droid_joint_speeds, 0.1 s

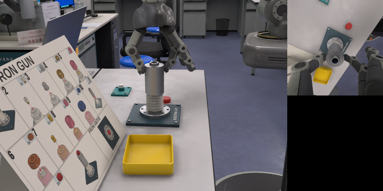R joints -14 46 65 89 -69 87 -152, 390 488 156, 0 0 -100, -85 -53 0, 48, tips 0 -37 175, 30 100 175, 0 34 178, -30 100 175. Torso joints 738. Camera 109 1430 427, 30 -89 -34, -95 -31 -2

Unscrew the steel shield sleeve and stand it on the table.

[0.00, 0.00, 0.00, 0.00, 0.00, 0.00, 0.00, 0.69, 0.000, -0.155, 0.035, 0.000, 0.000, 0.000, 0.000, 0.216, 0.065, 0.000, 0.000, 0.000, 0.000]
